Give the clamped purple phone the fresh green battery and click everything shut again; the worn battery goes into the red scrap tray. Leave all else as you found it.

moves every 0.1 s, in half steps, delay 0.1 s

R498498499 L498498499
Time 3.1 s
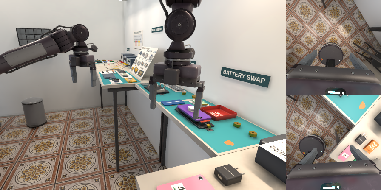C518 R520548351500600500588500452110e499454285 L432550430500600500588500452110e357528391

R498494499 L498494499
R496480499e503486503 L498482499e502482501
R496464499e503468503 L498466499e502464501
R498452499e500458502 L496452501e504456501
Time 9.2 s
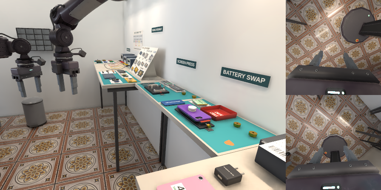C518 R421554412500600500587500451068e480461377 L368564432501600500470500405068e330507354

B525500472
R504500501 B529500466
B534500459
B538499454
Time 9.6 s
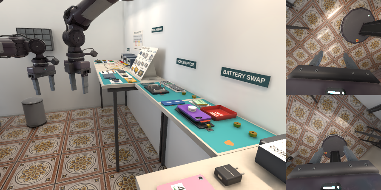C518 R433555418500600499583499444068e488461377 L382564442501600500461500408068e337507367

B542499449
L501498496 B545499446
B549499442
B551498439
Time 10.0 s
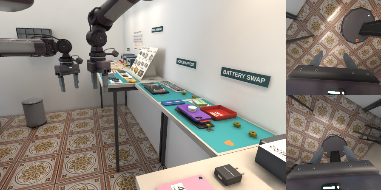C518 R455554423500600500573499432068e503460374 L408564455501600500448500415068e352507388

B553498436
B554498435
B554498435
B554498435
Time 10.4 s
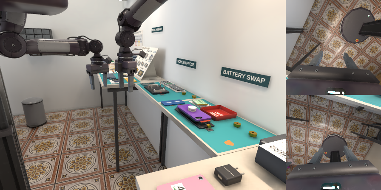C518 R480555426500600499560499420068e521460368 L439564466501600500434500425068e376507411

B554498435
B552498437
B550498440
B548498443
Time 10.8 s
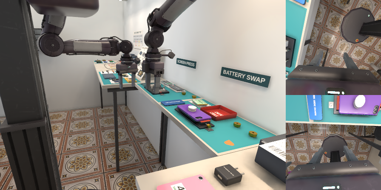C518 R509555423500600499543499410068e538460359 L477564470500600500420500440068e404507429

B545499446
B541499450
B537499455
B532500461
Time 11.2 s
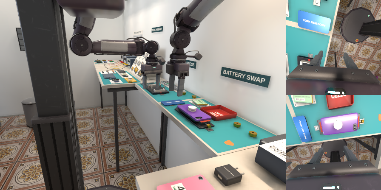C518 R537555415500600499525500403068e551461348 L514564467500600500410500456068e430507440

B527500468
B522500474
B517500480
B511500486
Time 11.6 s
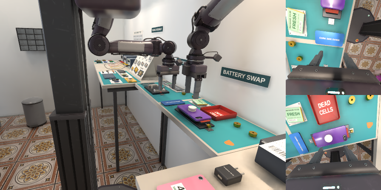C518 R551555409500600500515500401068e558461340 L533564463500600500406500466068e447507445

B505500494
hold
hold
R499502506500500500490 L505500488
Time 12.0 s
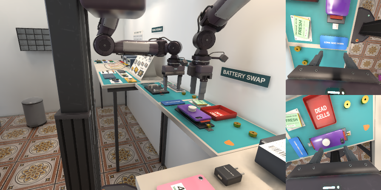C518 R554555407500600500512500401068e559461338 L538564461500600500405500468068e452507445

R503508512 L517502475
R506520517 L520504471500502500500
R507532519 L516508472
R501544520 L508508482
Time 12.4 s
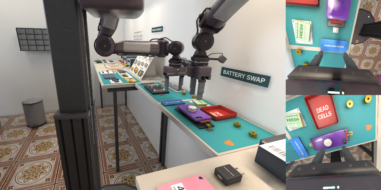C518 R554556409500600500512500401058e559462341 L540564458500600500405500468068e453508448

R500552518 L501506494
R499552515 L498502499500500500500
R500544510501500498500
R501532504
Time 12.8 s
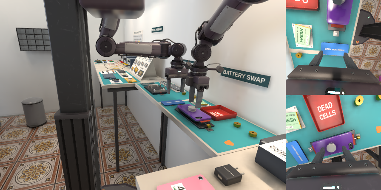C518 R555566413499600499512499401058e557467347 L542566455500600500405500469068e454508450

R500520500
R498508499
hold
hold
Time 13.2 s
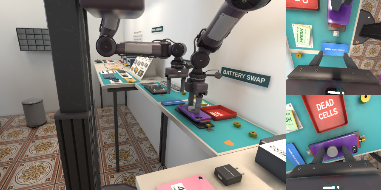C518 R555573414500600500512500401058e555470348 L542566455500600500405500469068e454508450

R500498498500500500464
hold
hold
hold
hold
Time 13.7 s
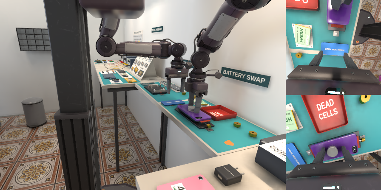C518 R555573414500600500513500401047e555470348 L542566455500600500405500469068e454508450

R498500492
hold
hold
hold
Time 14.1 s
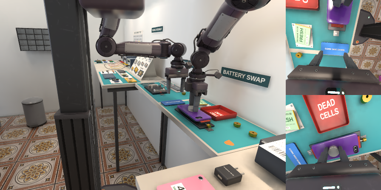C518 R555573415500600500512500401034e555470348 L542566456500600500405500469068e454508450

hold
hold
hold
L499498494
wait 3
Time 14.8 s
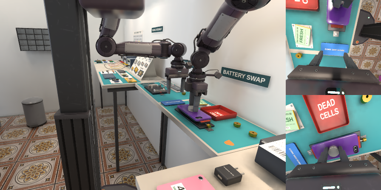C518 R555573415500600500512500401034e555470348 L542566455500600500405500469068e454508450

R498494492
R498486492e506488499
R499472488e511478493 L500498490
R502462483e511478485 L501498479
R506472472 L506500466
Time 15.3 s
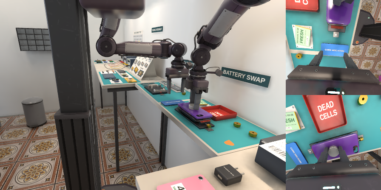C518 R556569414500600500512500401034e556468348 L542566454500600500405500469068e454508450

R513480458 L513500452
R521490440 L520498436
R527496422 L524498420
R529498407e497478420 L525498408
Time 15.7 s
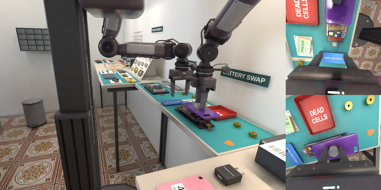C518 R558566405500600500512500401034e558465338 L545566444500600500405500469068e458509453

R529498398e492474416 L526498403
R530498400e487474419 L526498403
R529500407 L525500408
R525500424 L521502423
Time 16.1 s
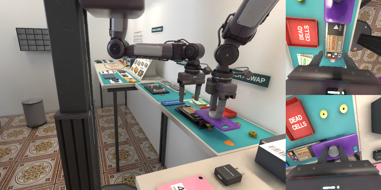C518 R566565382500600500512500401034e556460320 L552566421500600500405500469068e468511455

R517498442 L516504439500498500500
R510498463 L512512456
R505498478 L508518471
R502498491 L501516487
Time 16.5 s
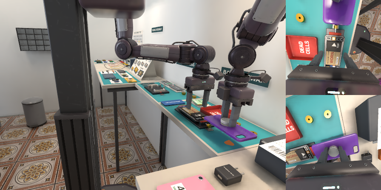C518 R570566370500600500513500401034e552457310 L556569408500600501405500468068e478511452

L500512498
L499508502
hold
L498500500
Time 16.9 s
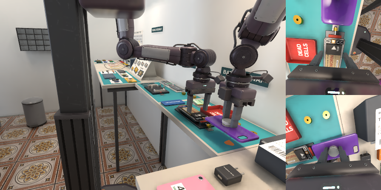C518 R571565369500600500512500401034e552457309 L557571407500600500405500468068e480511453

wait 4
L497500503
L497500505
L498498507
R499498502 L497498505
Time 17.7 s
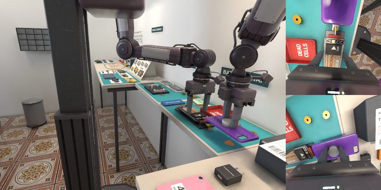C518 R571566369500600500512500401034e552457309 L557571407500600500405500468068e480511453

hold
hold
L499502494500500500495
L502506489
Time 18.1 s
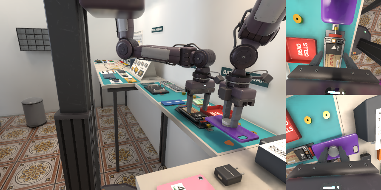C518 R571566369500600500512500401034e552457309 L557571408500600500405500468068e480511453

L503508485
L503510485
L502510489
L499508496
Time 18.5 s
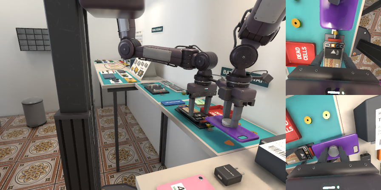C518 R571566369500600500512500401034e552457309 L557574404500600501405500468063e482511452

hold
hold
L499498502500500498477
hold
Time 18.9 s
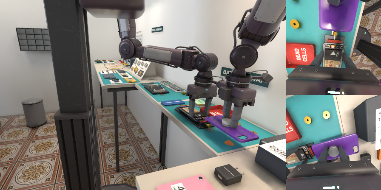C518 R571565369500600500512500401034e552457309 L558574404500600500405500468063e483510452

hold
hold
hold
hold
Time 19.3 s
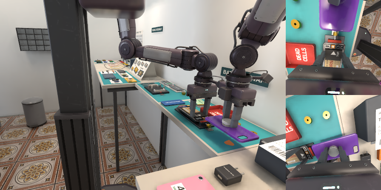C518 R571566369500600500512500401034e552457309 L558574404500600500405500468054e483510453

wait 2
L496494501
L496488501
L497476503
L495466505
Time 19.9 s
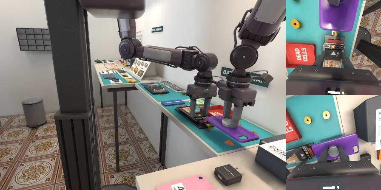C518 R571566369500600500512500401034e552457309 L558574404500600500405500468053e483511453

L489472515
L489490529
R499500502 L487496548
L482500564
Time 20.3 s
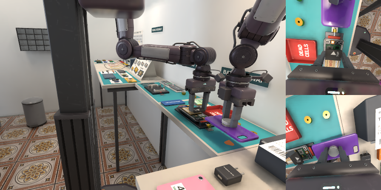C518 R571565369500600500512500401034e552457309 L556569407501600500405501468053e479511453

L474500580
L469498594
L466498599
L464500601
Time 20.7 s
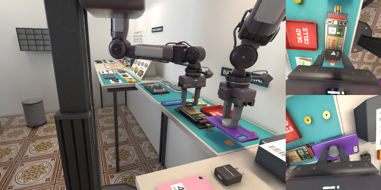C518 R571566369500600500512500401034e552457309 L552569424501600500405501468053e468511456

L466500601
L469500602
L468500600
L468500598
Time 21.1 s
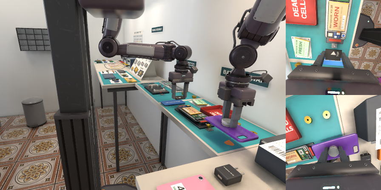C518 R571566369500600500512500401034e552457309 L544569446501600500405501468053e456509455

L471502587
L474508574
L481520558
L485532543
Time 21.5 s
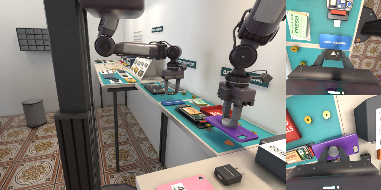C518 R571566369500600500512500401034e552457309 L538570465501600500405501468053e452508450

L491538525
L495538512500500500500
L497530505
L498518500500500500512
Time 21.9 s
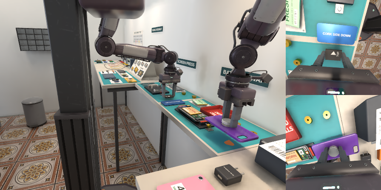C518 R571566369500600500512500401034e552457309 L536578472500600500405500468053e452508455

L500508498
hold
hold
hold
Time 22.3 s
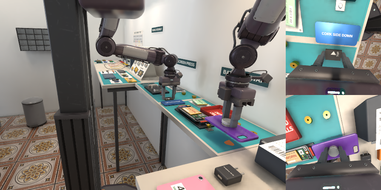C518 R571566369500600500512500401034e552457309 L536581472500600500405500468053e452508457

hold
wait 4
L500500498
hold
hold
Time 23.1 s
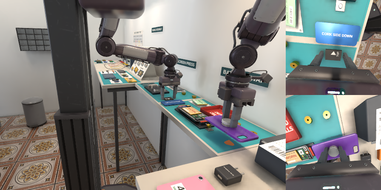C518 R571566369500600500512500401034e552457309 L536581472500600500405500468065e452508457

hold
L498488499
L498476499
L499464494
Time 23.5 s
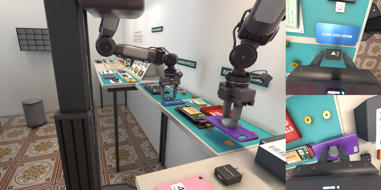C518 R571566369500600500512500401034e552457309 L536580472500600500405500468065e452508457

L501456487
L506464474
L511480460
L517492441
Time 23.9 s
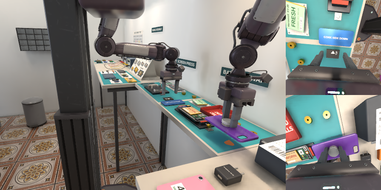C518 R571566369500600500512500401034e552457309 L537572467500600500405500468065e452508450

L522498427
L525500414
L528498403
L527498399
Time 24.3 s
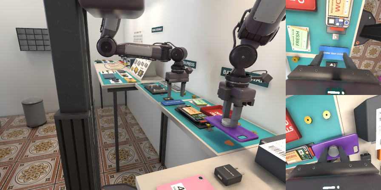C518 R571566369500600500512500401034e552457309 L542571453500600501405500468065e455508455

L528498401
L527500405
L524500412
L520500427
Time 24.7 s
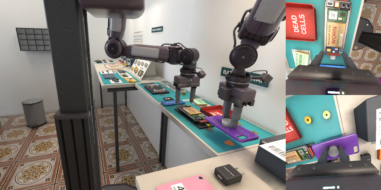C518 R571566369500600500512500401034e552457309 L550571428500600501405500468065e465510458

L515502443
L511508460
L507512476
L502514491
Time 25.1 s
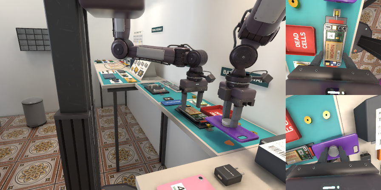C518 R571566369500600500512500401034e552457309 L553572417500600501405500468065e473511456

L498510499
L497506503
hold
hold
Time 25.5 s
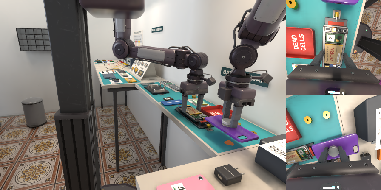C518 R571566369500600500512500401034e552457309 L553575416500600500405500468065e475511457

L498498500500500500477
hold
hold
hold
hold
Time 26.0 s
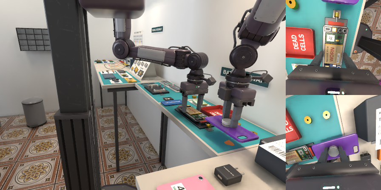C518 R571566369500600500512500401034e552457309 L553575416500600500405500468060e475511457

L496500501
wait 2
L496494501
L496488501
L499478502
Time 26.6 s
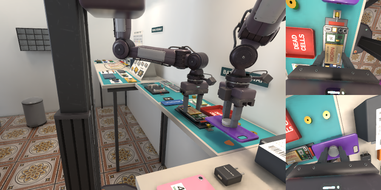C518 R571566369500600500512500401034e552457309 L554575416500600500405500468055e474511457

L500468502
L511480502
L530490505
L551496508
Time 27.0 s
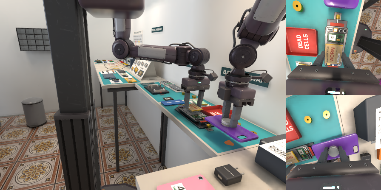C518 R570565369500600500512500401034e552457309 L556570416500600500405500468055e475511455

L568498510
L583498511500498498500
L588498514500498498500
L579498514
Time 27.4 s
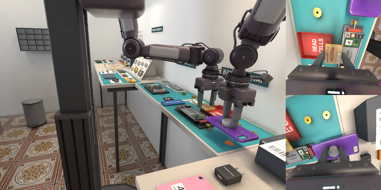C518 R571566369500600500512500401034e552457309 L572570418500600500406500467055e487510452

L564498509500498498500
L543502508
L526506506
L511508504500500500500
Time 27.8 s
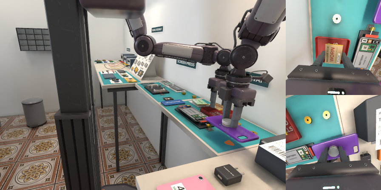C518 R571566369500600500512500401034e552457309 L585571420500600500406500466055e500506450

L502506501
hold
hold
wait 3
L495498503
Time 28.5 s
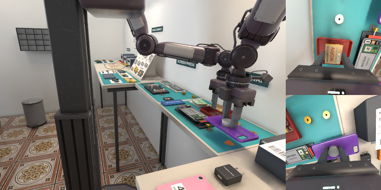C518 R571566369500600500512500401034e552457309 L586572420500600500406500466055e502505450

hold
hold
hold
L499506502
L500514502
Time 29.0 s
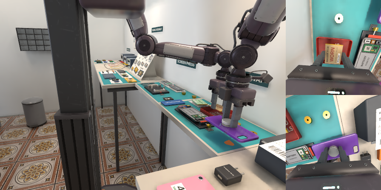C518 R571566369500600500512500401034e552457309 L586572421500600500406500466055e502506450

L500522502
L499528502
L497526503
L497516503500500500511
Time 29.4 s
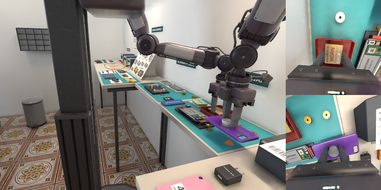C518 R571566369500600500512500401034e552457309 L586577421500600500406500466055e504505451

L498506500
L498500500
hold
hold
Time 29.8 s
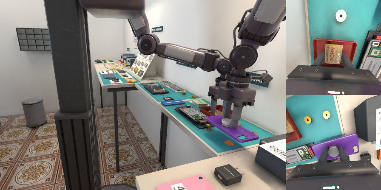C518 R571566369500600500512500401034e552457309 L586580421500600500406500466055e504505451

hold
hold
hold
L499490502
L497478503
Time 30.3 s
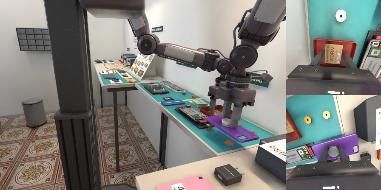C518 R571566369500600500512500401034e552457309 L586580421500600500406500466066e504505451

L496464507
L493458514500502498500
L487470532500506498500
L481486550500508500500
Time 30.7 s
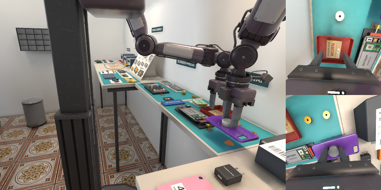C518 R571566369500600500512500401034e552457309 L585572423501600500405501467066e502506451

L477494569500510502500
L476498582500514500500
L471500587500516500500
L471500585500514500500
